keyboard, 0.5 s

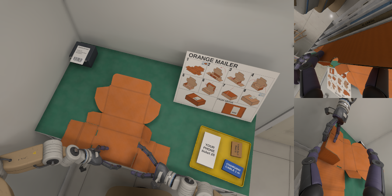R -41 981 140, -85 21 48, 22 -69 69, 126, tips 0 -70 148, 0 74 147. L -162 1057 166, 59 80 10, -58 33 75, 104, tips 0 61 146, 0 -60 146. Base. Camera 1896, 0 91 41, 100 0 0

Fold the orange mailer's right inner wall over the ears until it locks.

R> d101 f24 s24 k3 e12 j1 thumb 0 -3 0 L> f1 z12 index 0 0 1
